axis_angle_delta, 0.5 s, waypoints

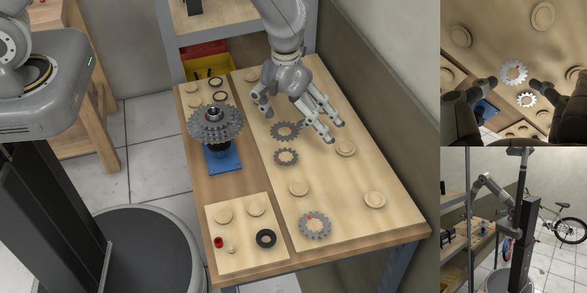R 591 78 856, 0 0 -100, 84 -54 0, 62, tips 0 -44 169, 30 124 157, 0 42 171, -30 125 157. Base. Camera 507 -669 1567, -8 68 -73, 99 0 -11

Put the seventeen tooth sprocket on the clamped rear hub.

position: 0.1 0.0 -3.3; rotation: 0.30 0.10 0.95 1.5; gripper: 6.1; thumb: 0.0 0.0 0.0; index: 0.0 -0.1 0.0; middle: 0.0 0.0 0.1; ring: 0.0 0.0 0.0
base: 0.0 0.0 0.0
